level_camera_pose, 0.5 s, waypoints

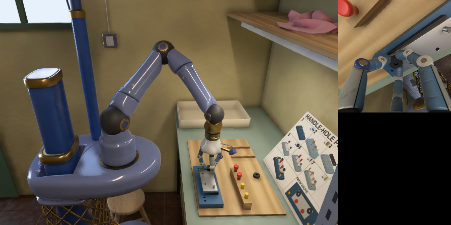R 167 675 825, 0 100 1, -91 0 -41, 19, tips 0 -16 145, 20 -1 145, -7 16 145. Base. Camera 744, 0 45 89, 100 1 0
R542669456500600501409500459019t500500500i500500500m500500500 B500500500

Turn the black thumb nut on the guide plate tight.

R541669456500600500408500460023t500497500i502501500m498502500
